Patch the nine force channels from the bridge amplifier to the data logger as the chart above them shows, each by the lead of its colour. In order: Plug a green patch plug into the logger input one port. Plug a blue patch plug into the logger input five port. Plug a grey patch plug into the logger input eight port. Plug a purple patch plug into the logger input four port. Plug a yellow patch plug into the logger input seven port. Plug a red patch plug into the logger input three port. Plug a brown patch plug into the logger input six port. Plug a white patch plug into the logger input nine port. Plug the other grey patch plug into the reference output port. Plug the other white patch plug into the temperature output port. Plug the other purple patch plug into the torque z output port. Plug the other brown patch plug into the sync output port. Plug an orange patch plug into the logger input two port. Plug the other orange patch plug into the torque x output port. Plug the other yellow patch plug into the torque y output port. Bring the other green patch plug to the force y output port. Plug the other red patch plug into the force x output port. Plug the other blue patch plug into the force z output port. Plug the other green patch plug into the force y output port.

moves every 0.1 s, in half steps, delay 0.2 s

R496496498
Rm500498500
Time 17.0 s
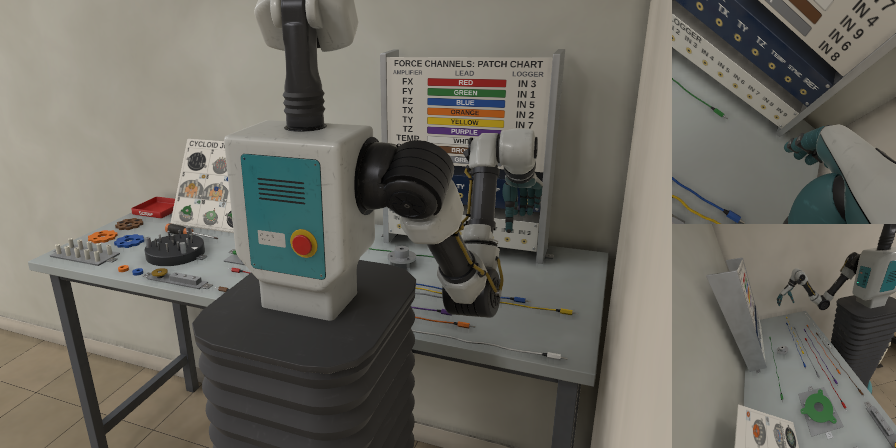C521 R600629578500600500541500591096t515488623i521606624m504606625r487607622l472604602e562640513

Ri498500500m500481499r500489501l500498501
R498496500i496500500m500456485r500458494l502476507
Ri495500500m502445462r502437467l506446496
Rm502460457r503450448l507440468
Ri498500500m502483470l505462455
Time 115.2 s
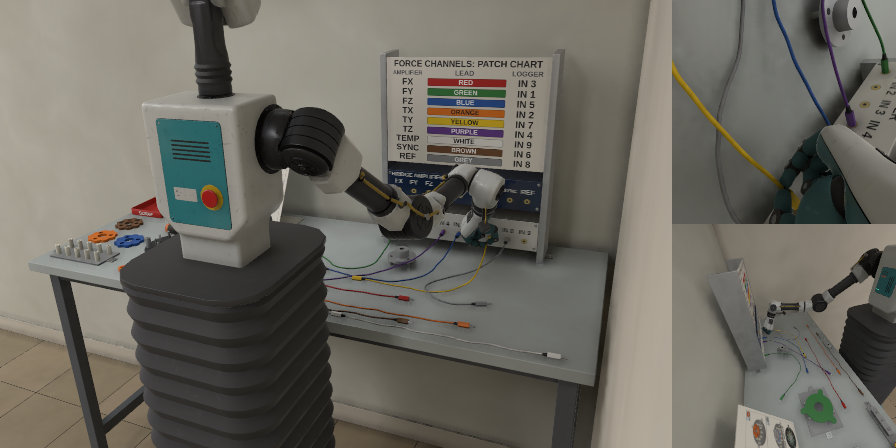C521 R600670635560574530423544546000t517537607i519554609m507545563r489543556l478541551e535617558

R500494504
hold
hold
hold
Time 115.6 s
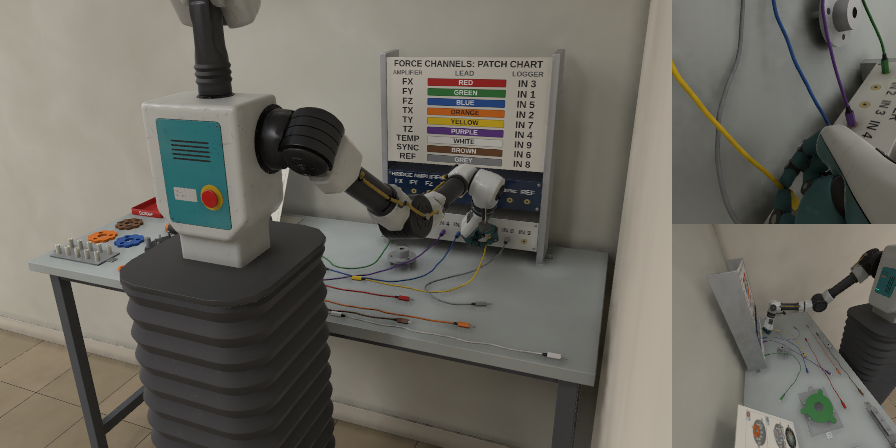C521 R600670636560574530423544546000t517537607i519554609m507545563r489543556l478541551e535617558

R501492506
R501492510
R501490514
R502490518
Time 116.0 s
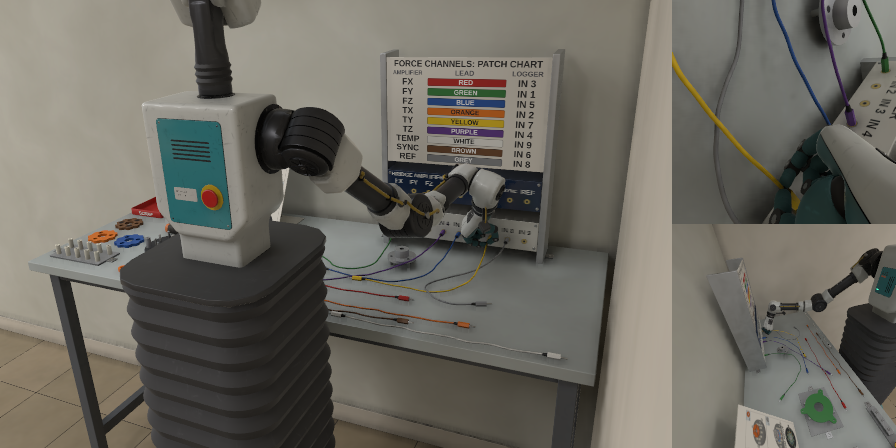C521 R600670636560574530423544546000t517537607i519554609m507545563r489543556l478541551e535616558

R504488522
R506488524
R506488522
hold
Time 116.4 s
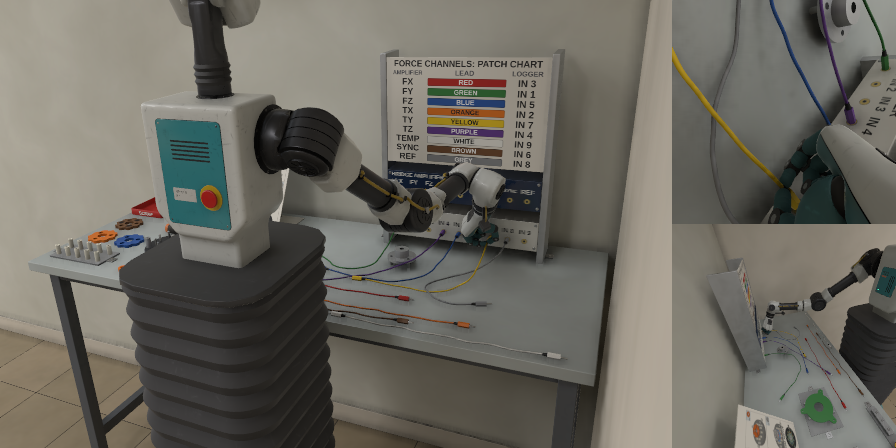C521 R601670637560575530422544546000t518537606i519553608m507545563r489543556l478541551e535614561

hold
R501492508
R498492500
R496494496
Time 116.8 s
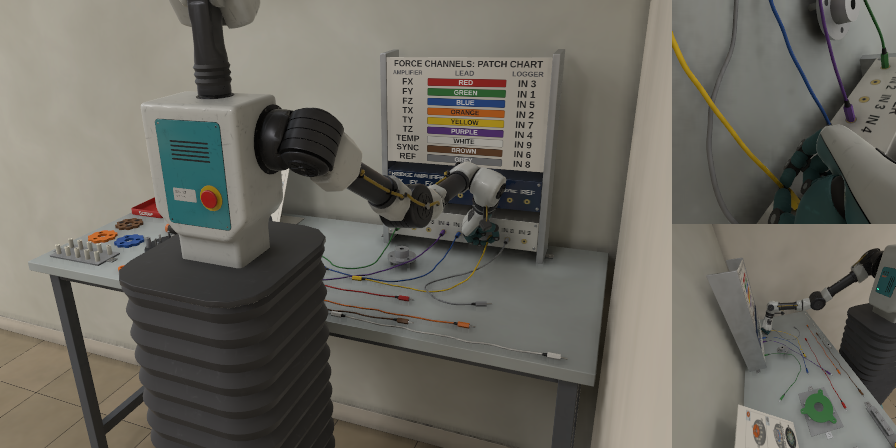C521 R601670638560574530422544545000t518537606i519553608m507545563r489543556l478541551e535612562

R493494493
hold
hold
hold
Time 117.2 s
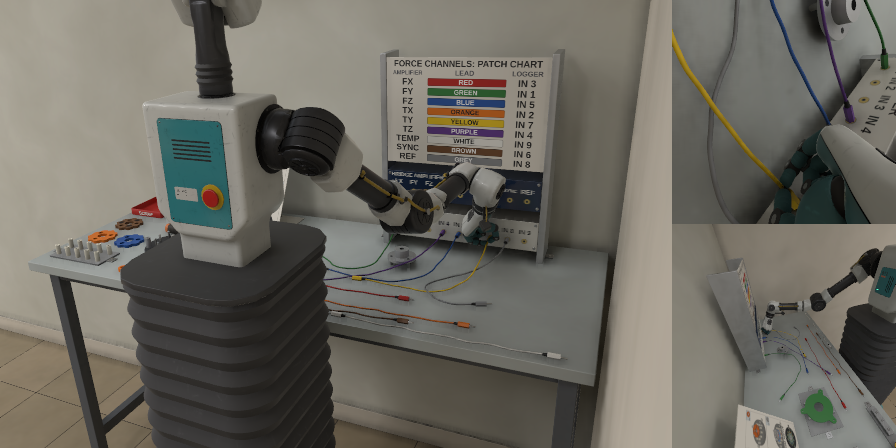C521 R601670638560574531423544546000t517537607i519554609m507545563r489543556l478541551e535615560

R496494500t501507496i501493495m500500501r500500501
R498496504t501501499i500500497m500499505r500500503l500500501
Rt500495501i499508499m500500506r501496506l501498506
Rt501492500i499510499m500499506r500497508l501498507
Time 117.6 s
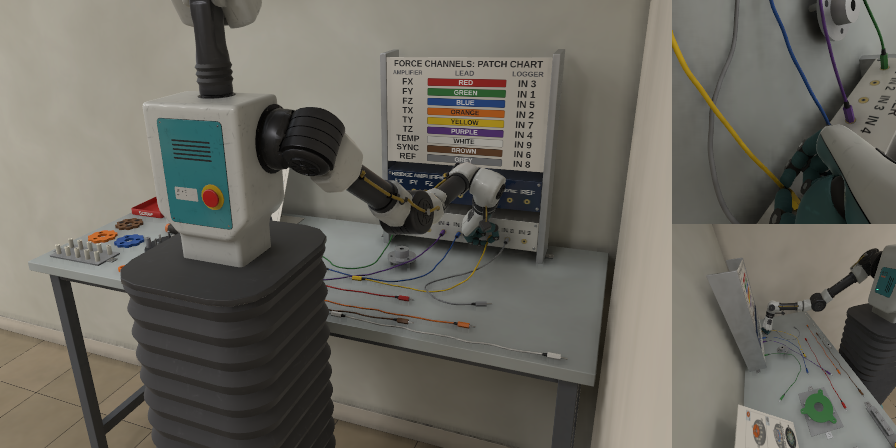C521 R601670638560574530423544546000t517537606i519554609m507545563r489543557l478541551e535615560

Rt500492500i499510500m500500503
R498496500t500496500i499505500m500500502r500501503l500500504
R498496500500500500500i500501500m500500504r500500502l500500503
R498492500l500500503
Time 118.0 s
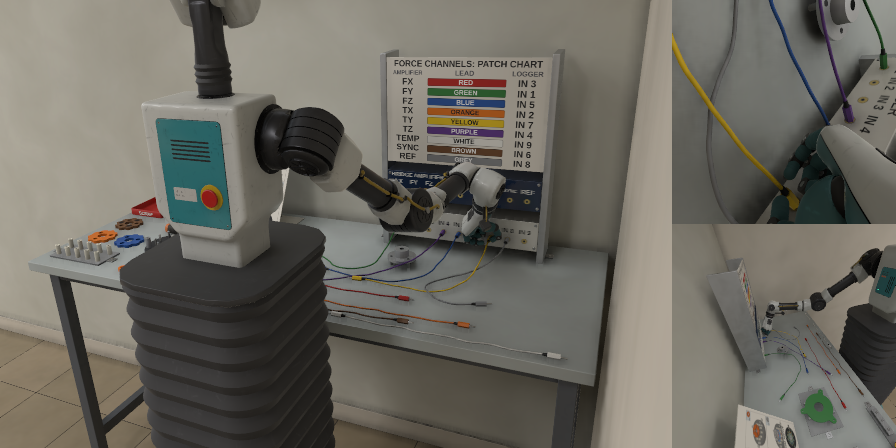C521 R601669638560574531423544546010t518529606i518565607m507544570r490540565l479539558e535614560

R498484496
R499474488
R502466478l499500501
R504468457496500498500l500500499
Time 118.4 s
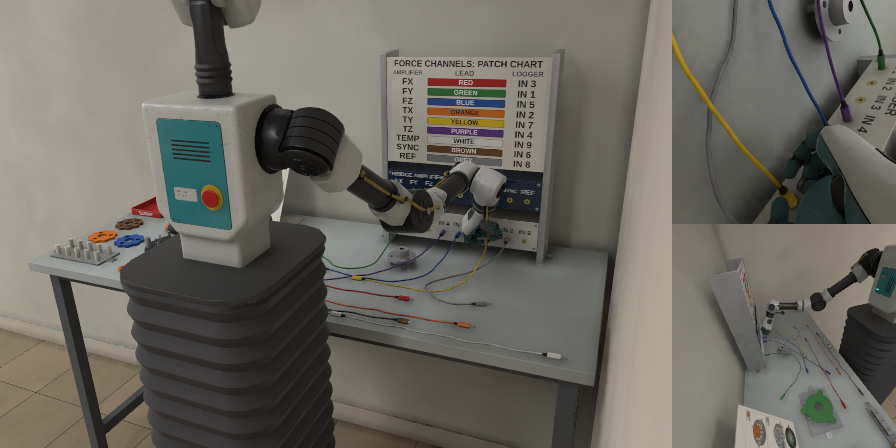C521 R601668638560574531422543546010t517529607i518565607m507544574r490540566l479539561e535615560

R508474431492496499500
R510482409488492497500
R512490392484488495500
R512496386479484494500
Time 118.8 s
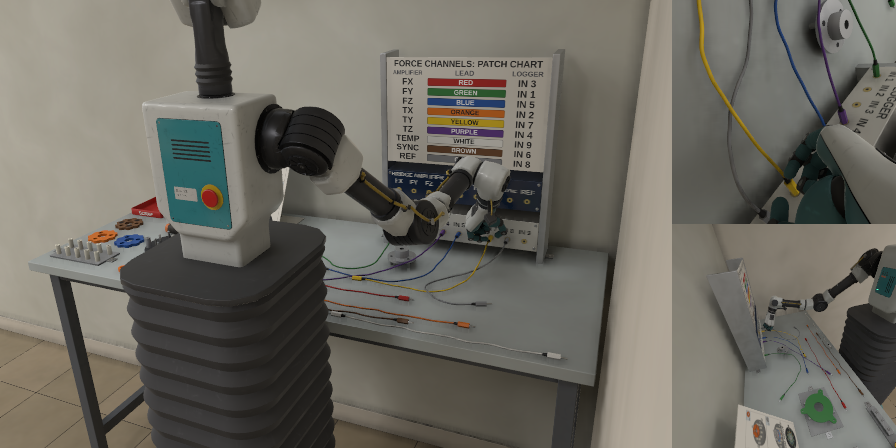C521 R602663628560574530422545543010t517529607i518565607m507544574r490540566l479539560e537619553

R510496385477480494500
R508496385475478494500
R505496383475478494500
R504498385473476494500
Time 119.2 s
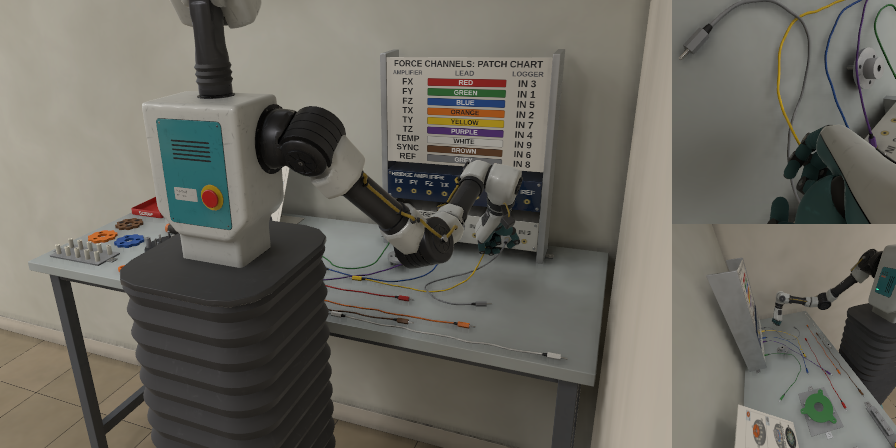C521 R605662606560576527420553528010t517529607i518565607m507544574r490540566l479539560e541623536

R502498385474474496500
R500496388472472497500
R498496390472470499500
R495496398472470501500
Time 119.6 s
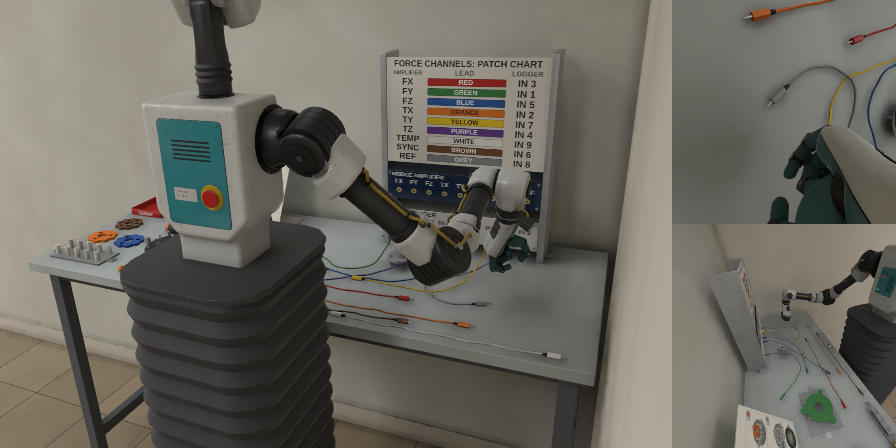C521 R606663584558578523420559504010t517529607i518565607m507544574r490540566l479539560e546623518

R493496404472470501500
R492496408472472503500
R492496412472472503500
R490496417472470505500
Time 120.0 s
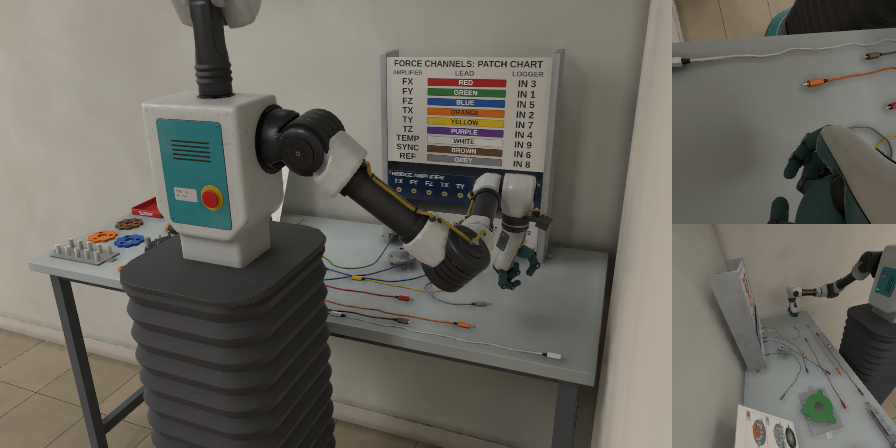C521 R605663564555581520422558477010t517529607i518565607m507544574r490540566l479539560e551616501

R489498421472470507500
R489496425475472508500
R488496429475472508500
R486496433473472509500
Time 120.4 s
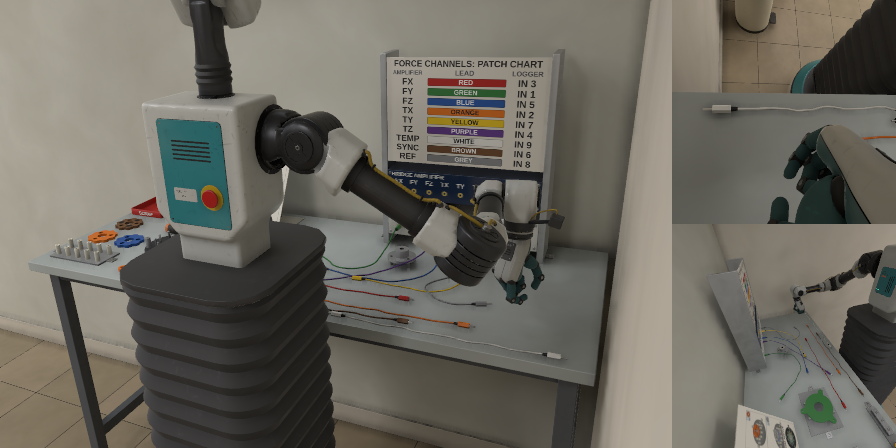C521 R603663547548586515427549452010t517529607i518565607m507544574r490540566l479539560e555607489

R484498435473472510500
R484496437473472512500
R484496439473472512500
R483496443473472514500
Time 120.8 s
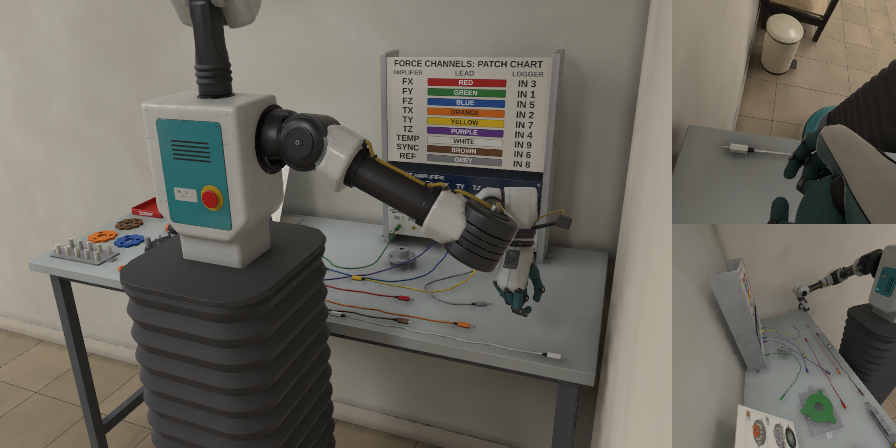C521 R600663533540591508436534431010t517529607i518565607m507544574r490540566l479539560e558597482

R483496445475474514500
R483496449475476514500
R484496457477478514500
R485496465481482514500
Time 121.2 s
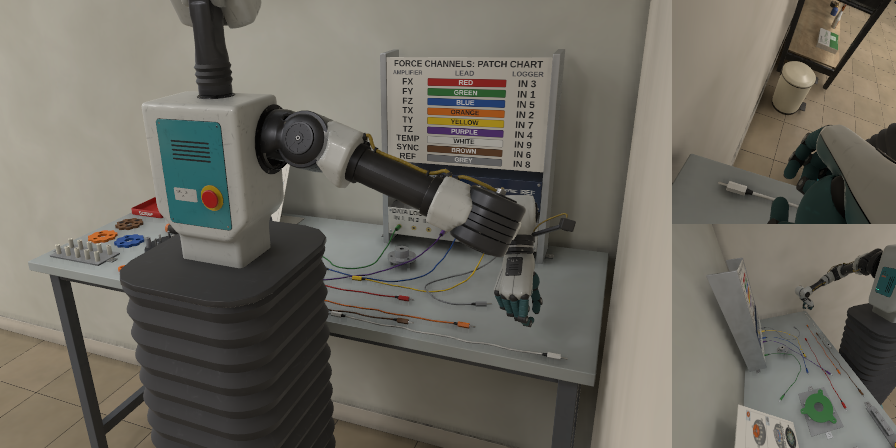C521 R597663522531595499449516416010t517529607i518565607m507544574r490540566l479539560e559590479

R490496475485486509500
R493496485490490505500
R495498492494496503500
hold
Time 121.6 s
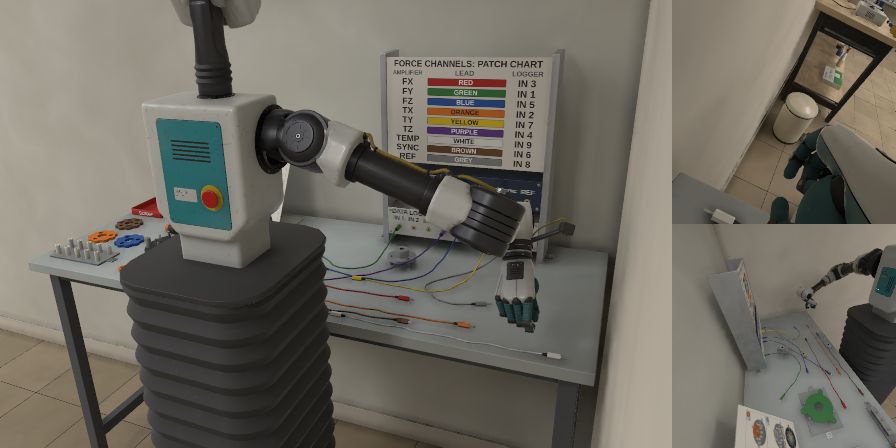C521 R595663515524597491458501409010t517529607i518565607m507544574r490540566l479539560e559589478

hold
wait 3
R498496502
R498498504
hold
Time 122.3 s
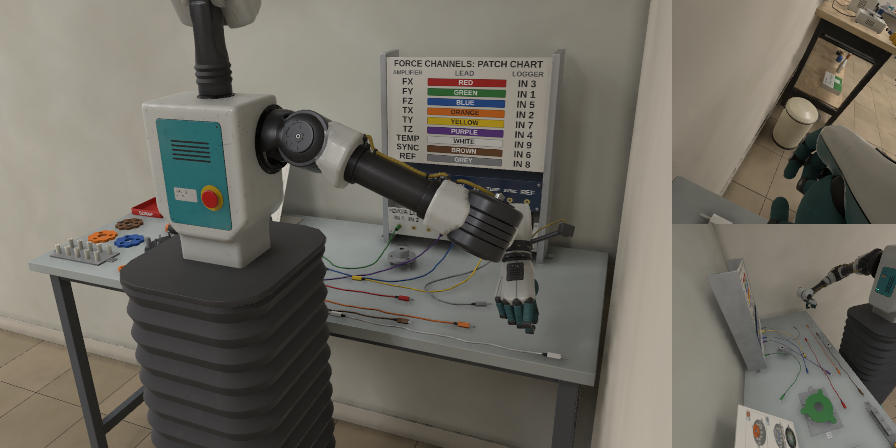C521 R594663514524597489459500409010t517529607i518565607m507544574r490540566l479539560e558591478

hold
hold
hold
B500505500
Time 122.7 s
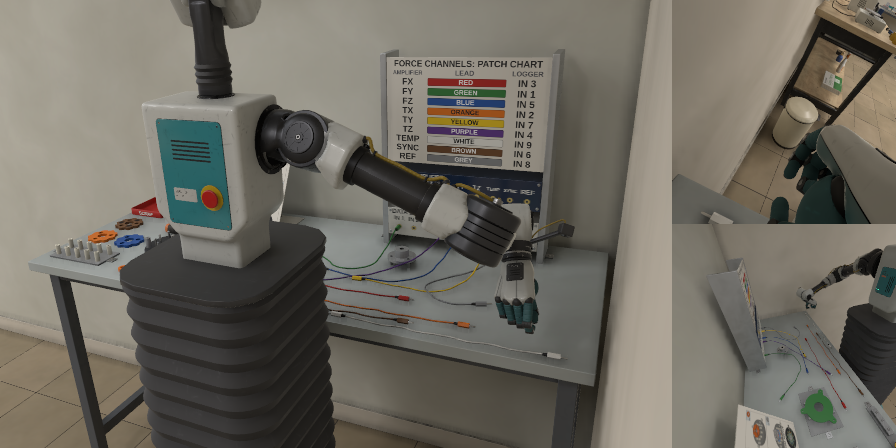C521 R595664515524597489459500409010t517529607i518565607m507544574r490540566l479539560e557593478

B500513500
B500523500
B500532500
B500541501
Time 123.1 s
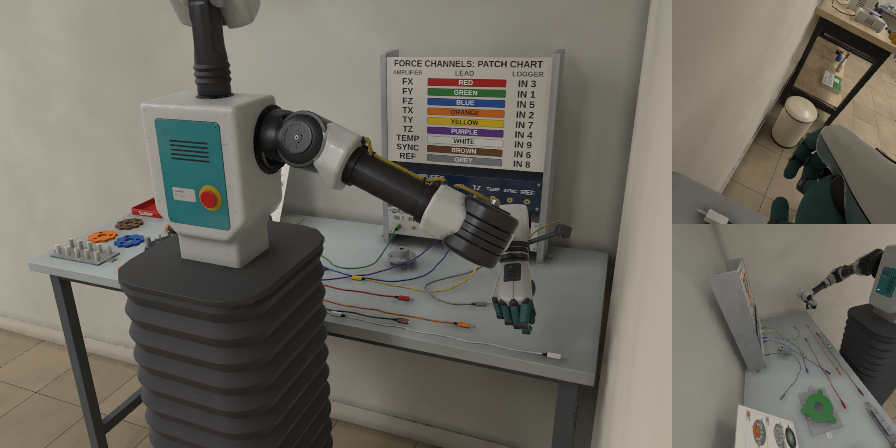C521 R592664516523597489459500409010t517529607i518565607m507544574r490540566l479539560e555593479

B500549501
B500555501
B501560501
B501564501
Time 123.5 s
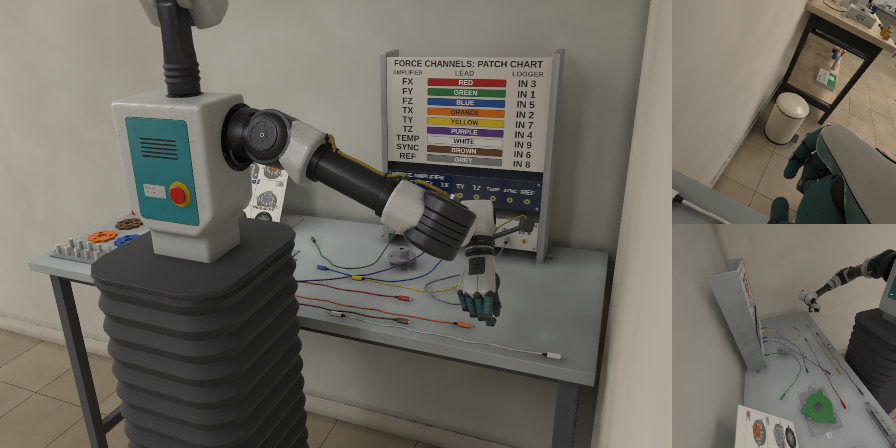C521 R575664524524597489460500409010t517529607i518565607m507544574r490540566l479539560e540593486

B500568500
B500570500
B500571501
B500568501
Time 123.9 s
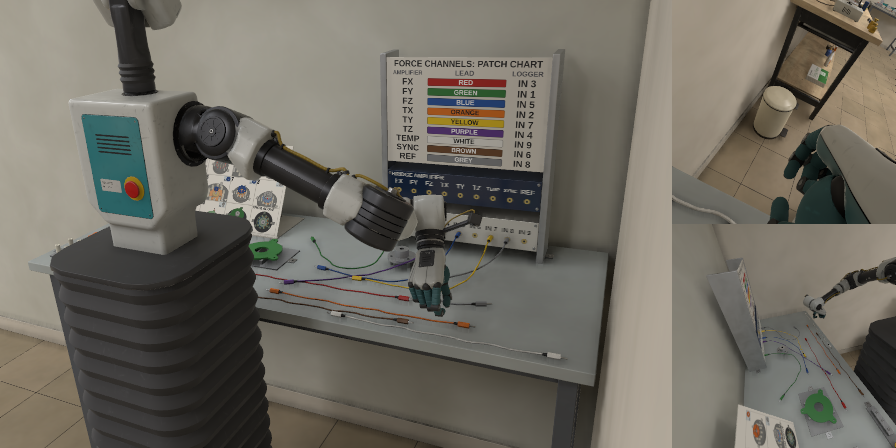C521 R550664536523597489460500409010t517529607i518565607m507544574r490540566l479539560e516593497

B500566501
B500564501
B500559501
B500552501
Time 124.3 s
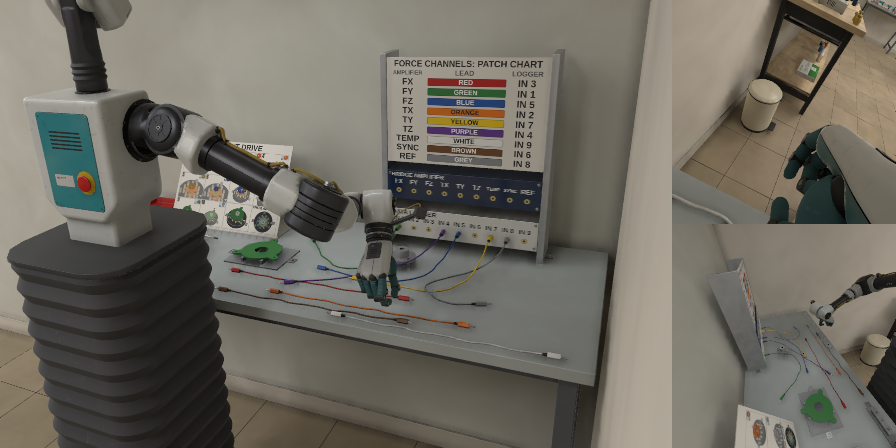C521 R524664548524597489460500408010t517529607i518565607m507544574r490540566l479539560e490593509

B500544500
B500537500
B500528500
B500519501
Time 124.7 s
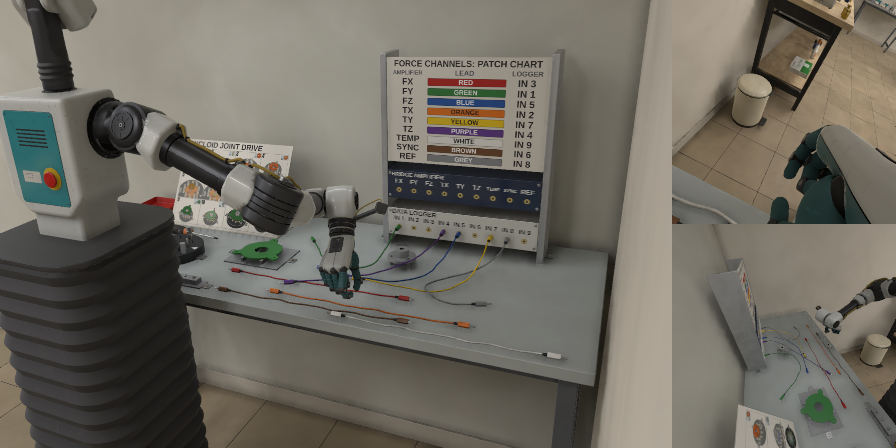C521 R504663557524597489460500408010t517529607i518565607m507544574r490540566l479539560e469593519

B500510500
hold
hold
hold
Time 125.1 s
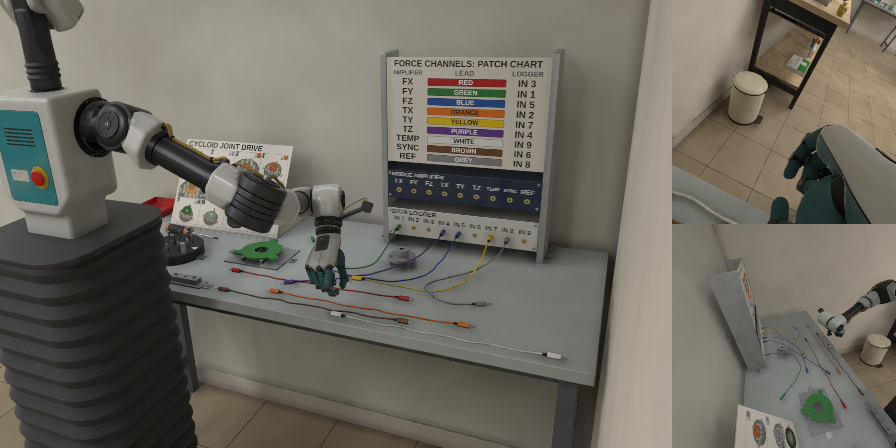C521 R498664560524597489460500408010t517529607i518565607m507544574r490540566l479539560e461593523

hold
hold
R497498506501504494500
R499502508505508489500
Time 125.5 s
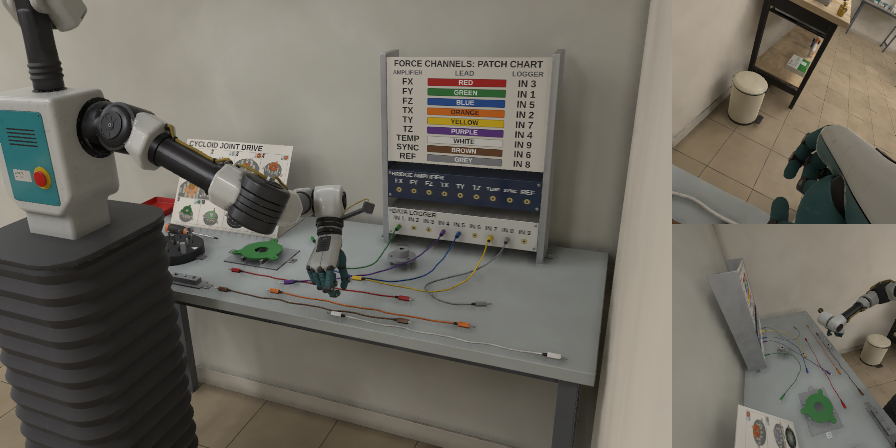C521 R498664560524597490460500408010t517529607i518565607m507544574r490540566l479539560e461593523

R499506510509514483500
R499506512510518479500
R497508516512524475500
R496508520514526473500
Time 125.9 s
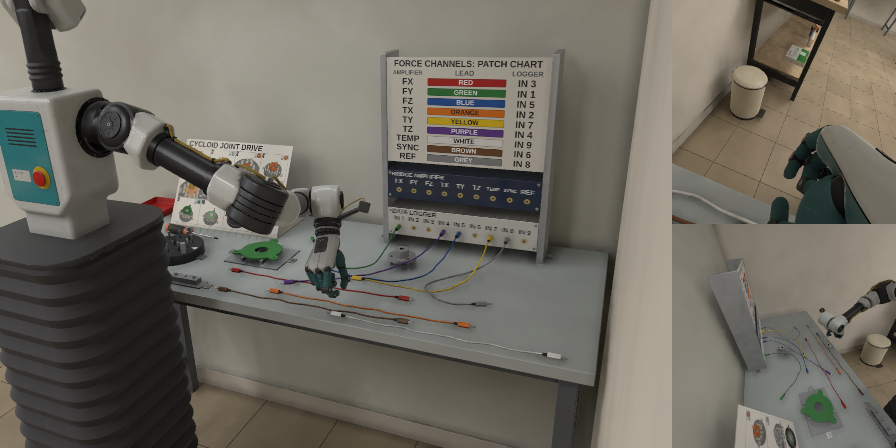C521 R498665561531595491455507411010t517529607i518565607m507544574r490540566l479539560e461593522

R492508521516528472500
R492506521516528474500
R494506519516528474500
R492506521516530476500
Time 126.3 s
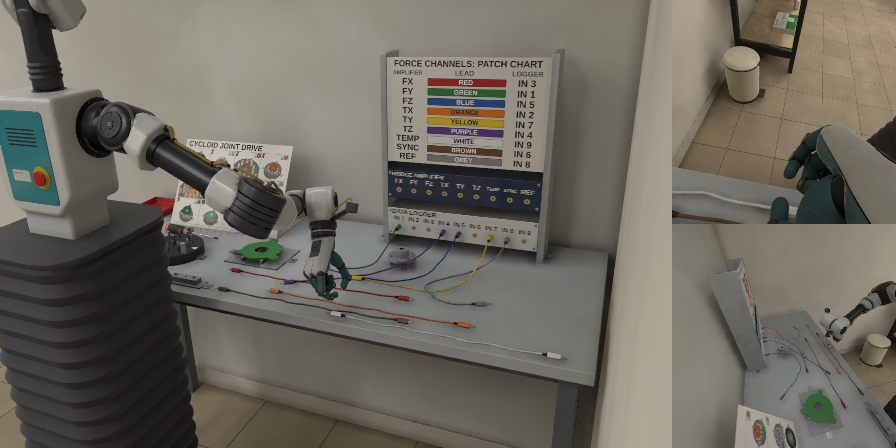C521 R498667565546589493442524422010t517529607i518565607m507544574r490540566l479539560e459595522

R490508521518530478500
R488506521518530478500
R488506519518530478500
R486506521518532480500
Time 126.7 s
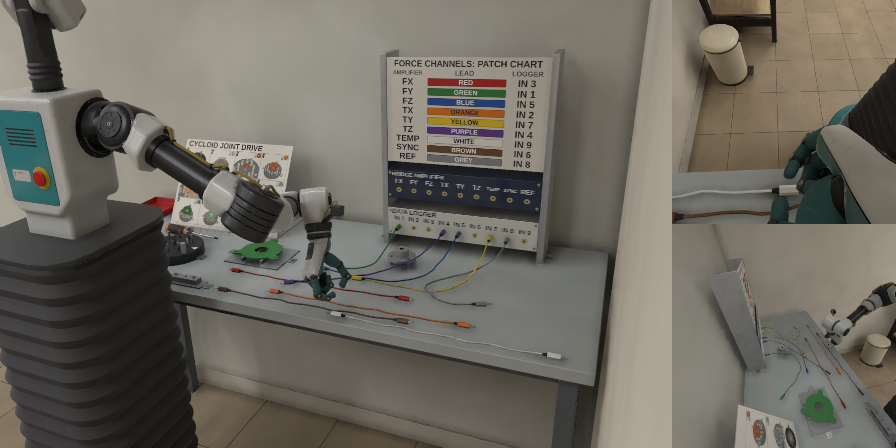C521 R498668568558581492433542439010t517529607i518565607m507544574r490540566l479539560e458597521

R486506521520532482500
R484506524520532482500
R484504522521532484500
R482506524521534486500
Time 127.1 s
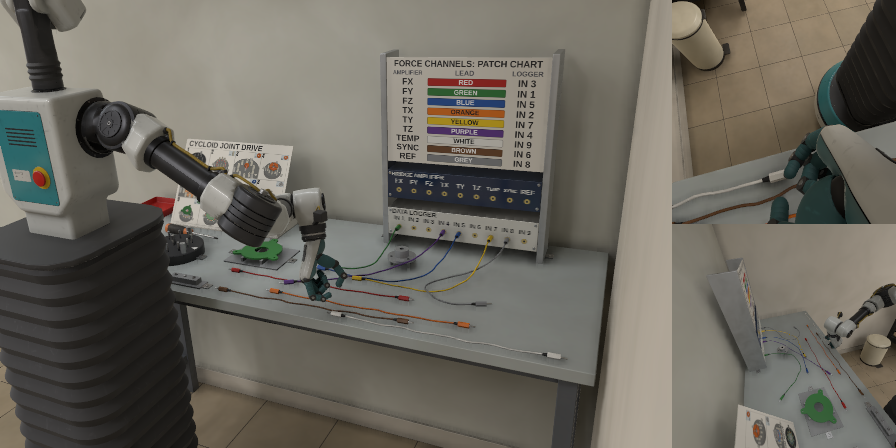C521 R496669572566574489429558460010t517529607i518565607m507544574r490540566l479539560e457598520

R482504524521534488500
R478506524521534488500
R478504524521534490500
R478504524523534490500
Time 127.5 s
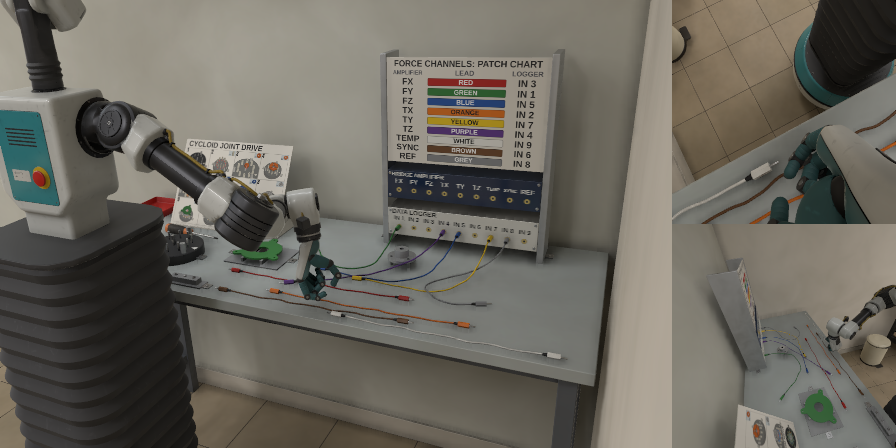C521 R492671576570569482429569489010t517529607i518565607m507544574r490540566l479539560e455600519

R478502524523534492500
R476504524522534494500
R474504528522534496500
R474502528524534496500
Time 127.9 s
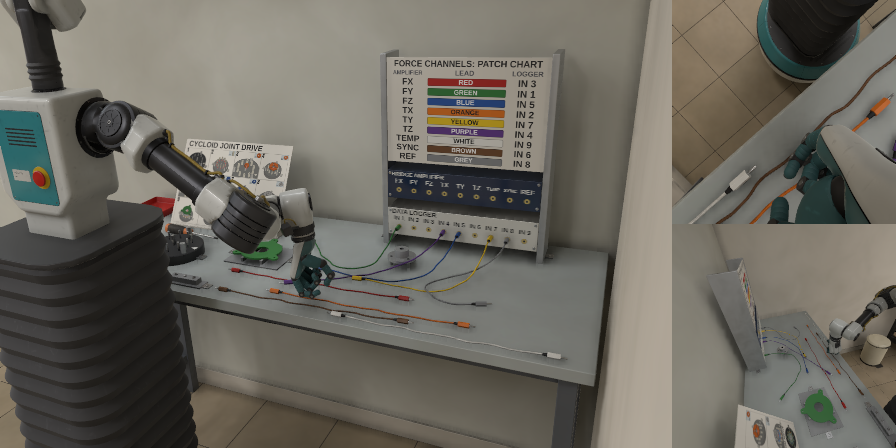C521 R488672580569568477432573513010t517529607i518565607m507544574r490540566l479539560e454600518

R474500528524534498500
R474500526522534498500
R472502529522534500500
R471500531524534502500
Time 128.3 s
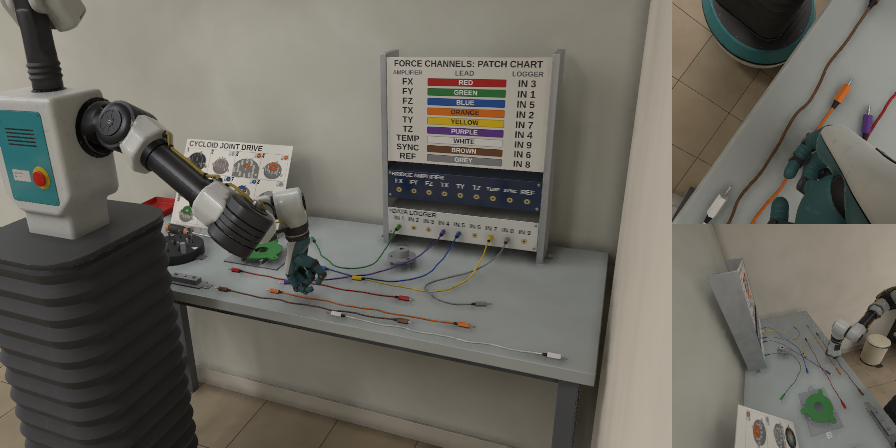C521 R484672585565571472440570539010t517529607i518565607m507544574r490540566l479539560e453602517

R469498531524534504500
R471496531522534504500
R471496531523534506500
R469496533523532506500
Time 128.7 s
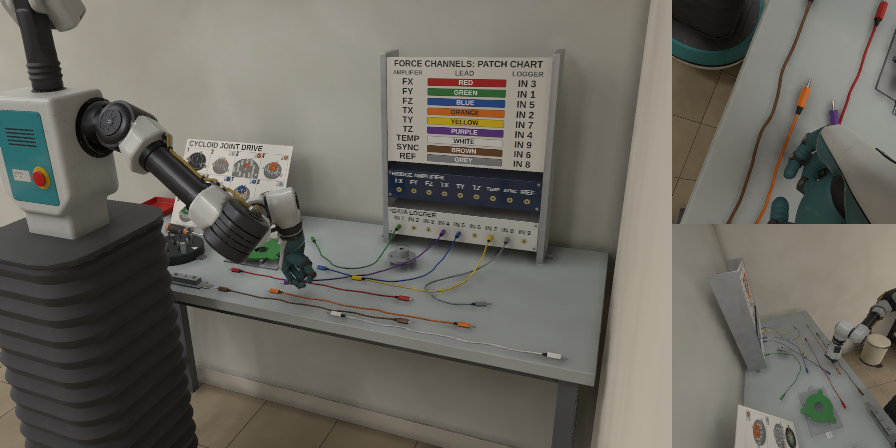C521 R478673590556577469451561563010t517529607i518565607m507544574r490540566l479539560e451604516

R469496533523532508500
R467494533523534510500
R467490533523534510500
R467490533523532512500
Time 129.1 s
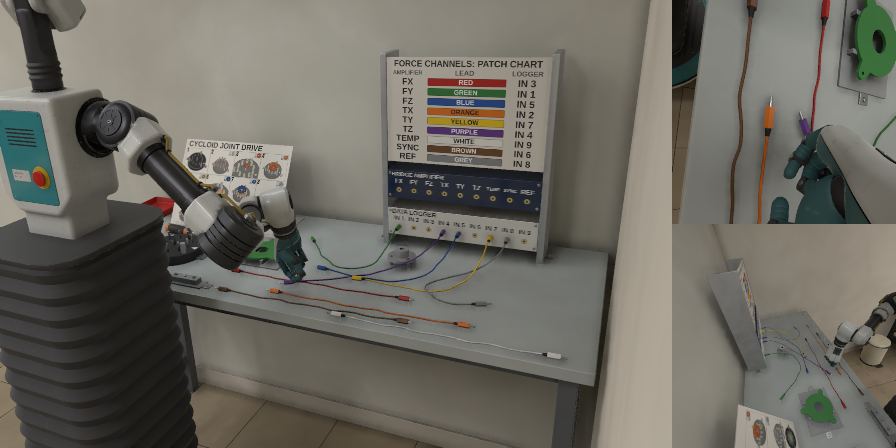C521 R472673596545584470465548581010t517529607i518565607m507544574r490540566l479539560e448607515

R467490533523532512500
R467488535523532514500
R467486535524532516500
R467484537522530516500
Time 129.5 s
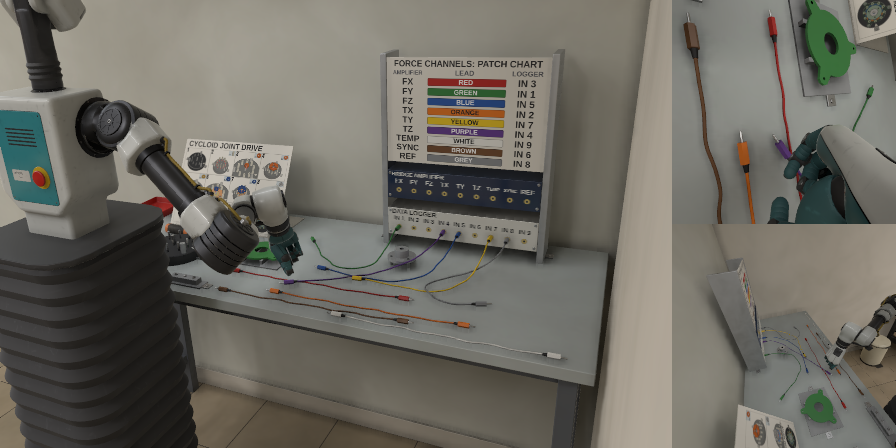C521 R464671603530592476484530594010t517529607i518565607m507544574r490540566l479539560e445610514

R467482535522530516500
R467480535522530518500
R467478535522530520500
R465478537522528520500
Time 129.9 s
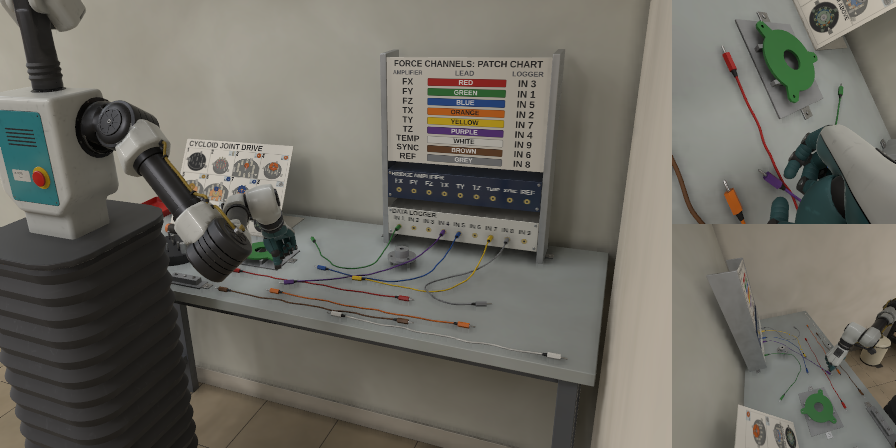C521 R458668609517597484499516599010t517529607i518565607m507544574r490540566l479539560e442613514

R465476537522528520500
R469476535520526520500
R478482524513518515500
R491492513
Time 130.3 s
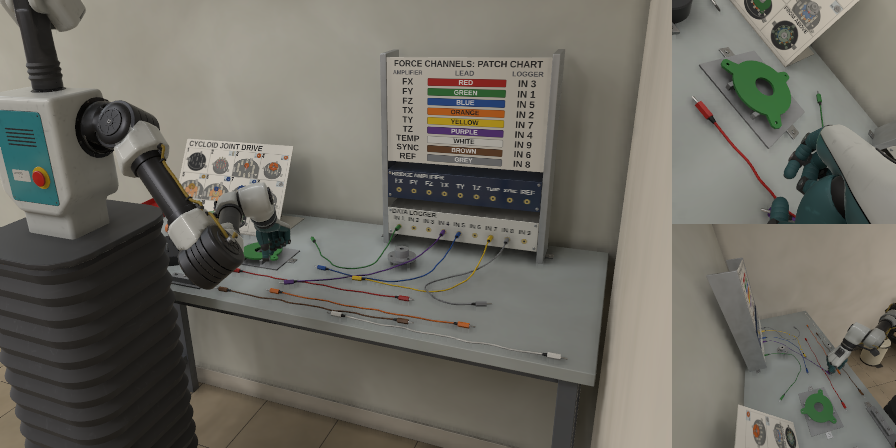C521 R451664617500600499519501598010t517529607i518565607m507544574r490540566l479539560e437617514

hold
hold
hold
hold
hold
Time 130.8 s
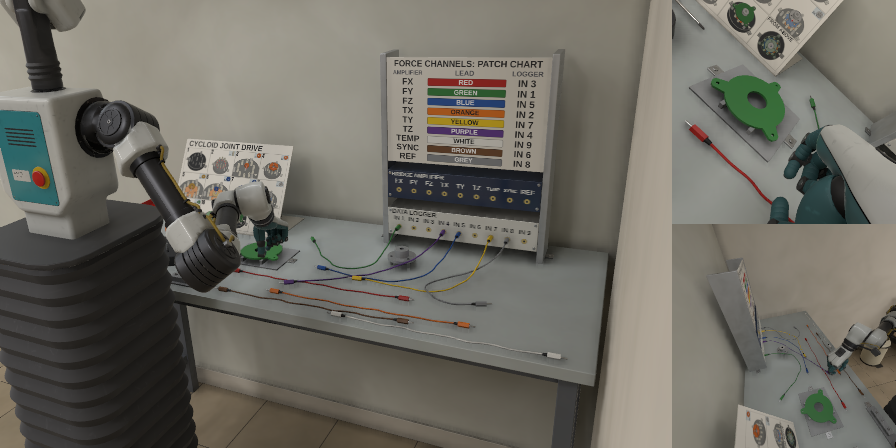C521 R450663618497600502522499597010t517529607i518565607m507544574r490540566l479539560e436618514

R496500504
hold
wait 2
R486486517509510509500
R475476530518520518500
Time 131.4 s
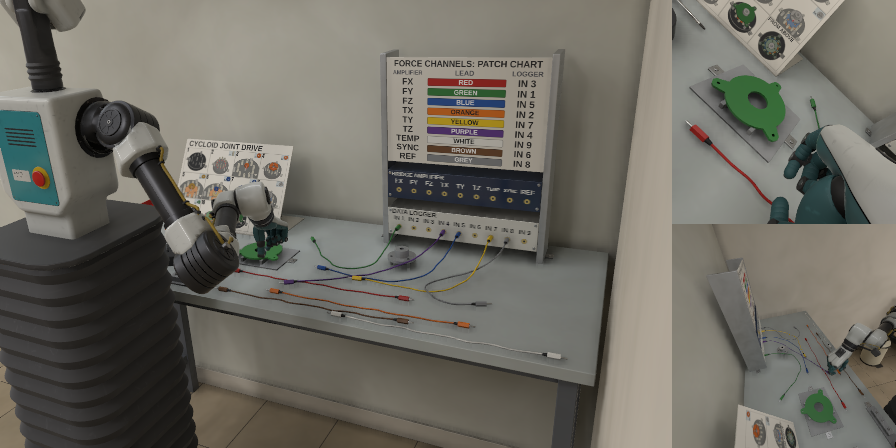C521 R449663618497600502522499597010t517529607i518565607m507544574r490540566l479539560e435619515

R465468539520524522500
R465470537516520521500
R467476535514514517500
R471482531509508511500
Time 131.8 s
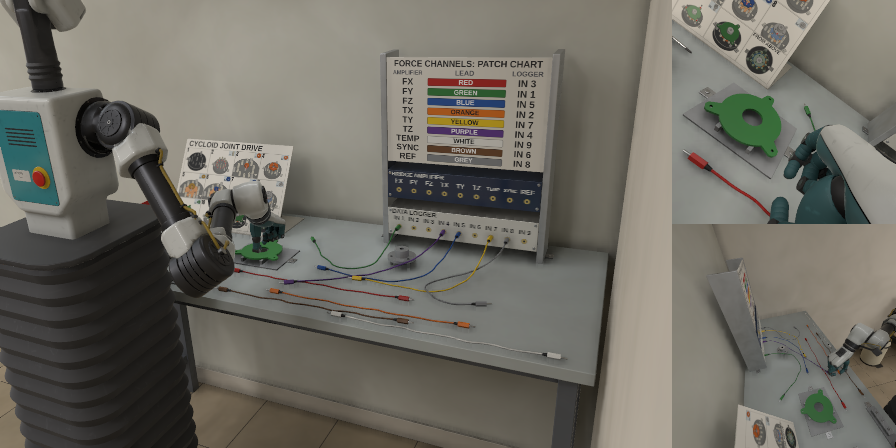C521 R445660623488599511533493594010t517529607i518565607m507544574r490540566l479539560e431623516

R480488520
hold
R498498504500500500500
hold
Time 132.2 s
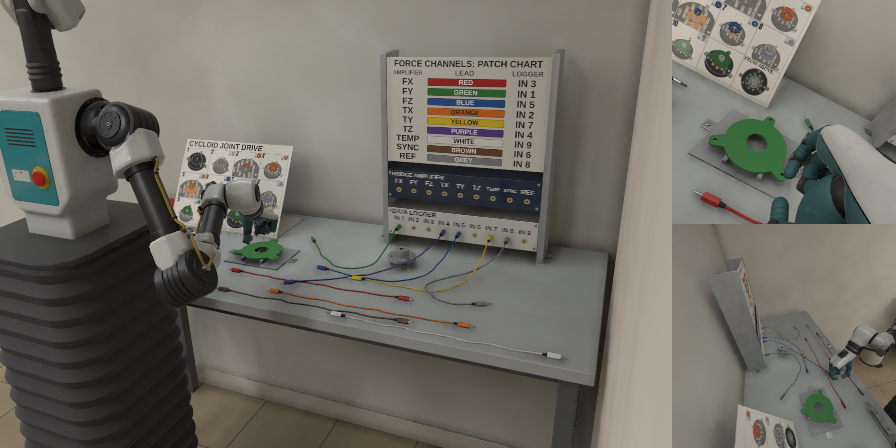C521 R440656629481596519540490591010t517529607i518565607m507544574r490540566l479539560e422631521

hold
B500504500
B500516500
B500529500
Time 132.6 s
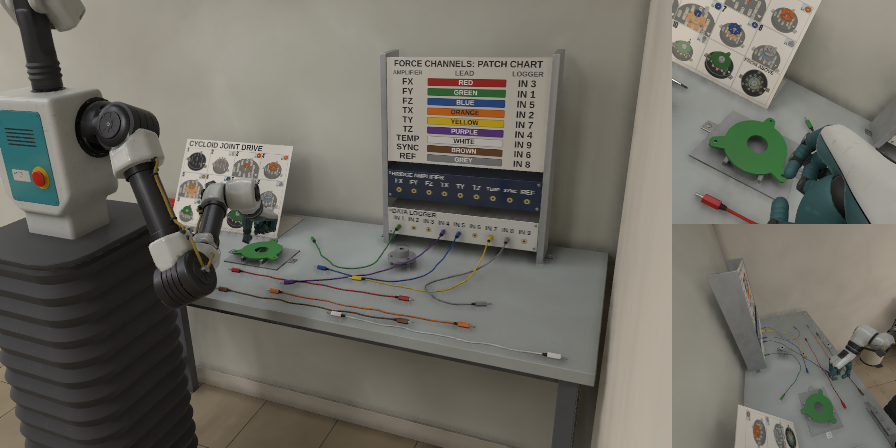C521 R440656629480596519540490591010t517529607i518565607m507544574r490540566l479539560e422631521

B500535499
B500531499
B501518500
hold
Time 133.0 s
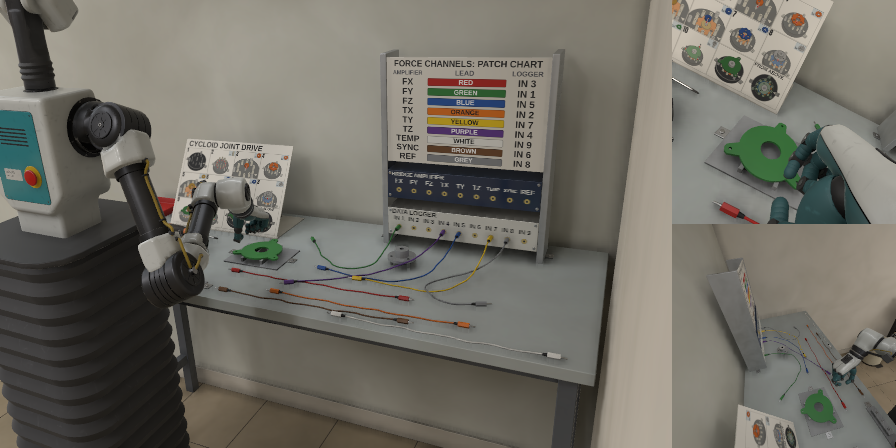C521 R431656632480596519540490591010t517529607i518565607m507544574r490540566l479539560e411633526

hold
hold
hold
R488494505500500500500
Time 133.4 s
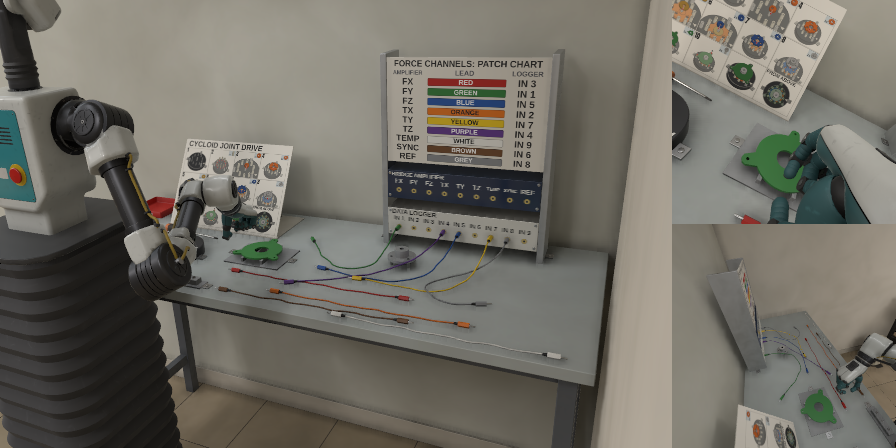C521 R426656635481596519540490591010t517529607i518565607m507544574r490540566l479539560e410630527

R487494507
hold
hold
hold
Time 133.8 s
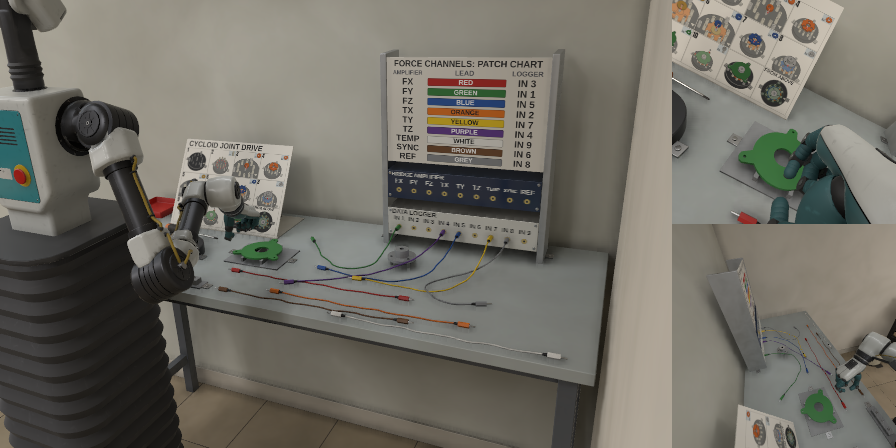C521 R427656635480596519540490591010t517529607i518565607m507544574r490540566l479539560e409631528

hold
R498512502
R498526502
R498546502
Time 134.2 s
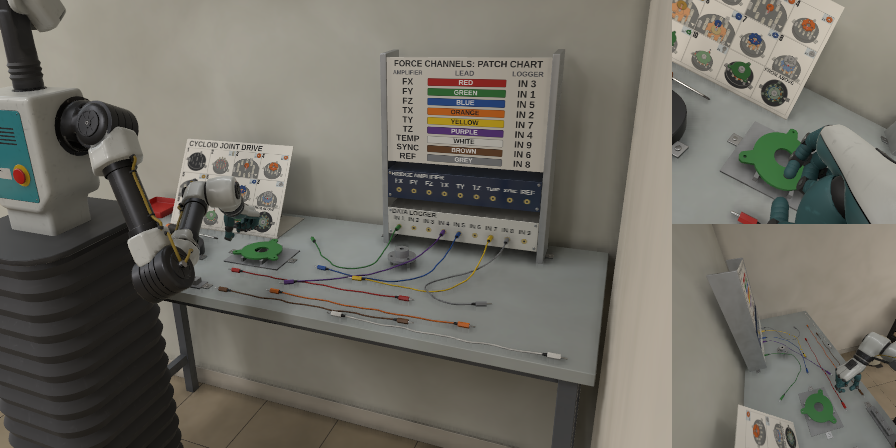C521 R427656635480596519540490591010t517529607i518565607m507544574r490540566l479539560e408631527

R500560500
R502568500
R502566500
R500556502
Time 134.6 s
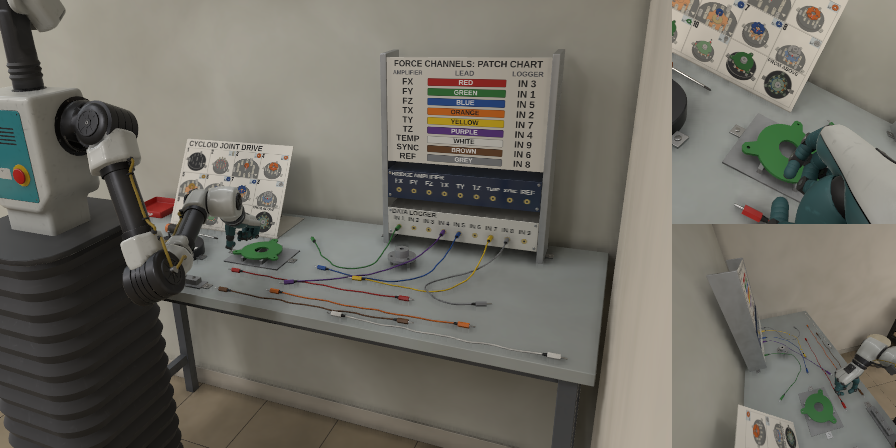C521 R427664634480596519540490591010t517529607i518565607m507544574r490540566l479539560e403634528

R498540502
R498522502
hold
hold
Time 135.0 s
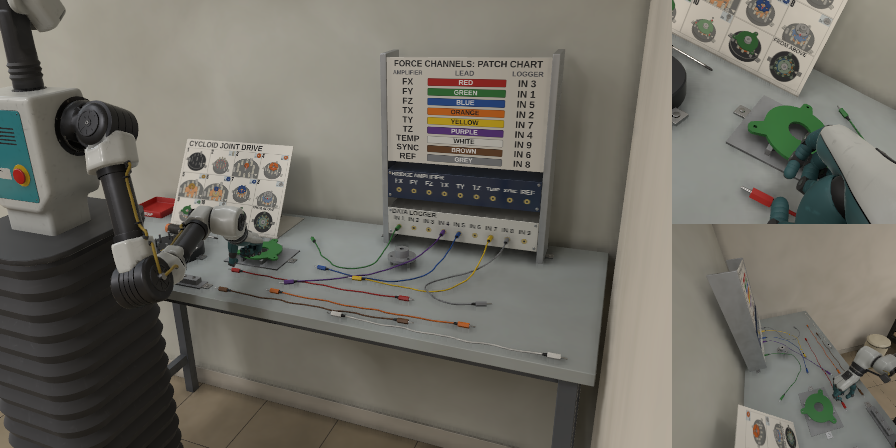C521 R427676634480596519540490591010t517529607i518565607m507544574r490540566l479539560e397636529

hold
R502510500500502500500
R504522500
R504532500
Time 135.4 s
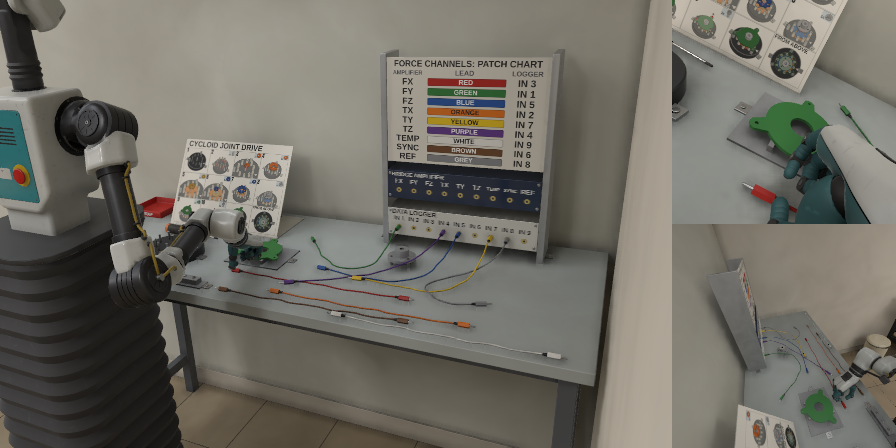C521 R428677634480596519540490591010t517529607i518565607m507544574r490540566l479539560e396636529

R502530502
R500524502
R498516502
hold
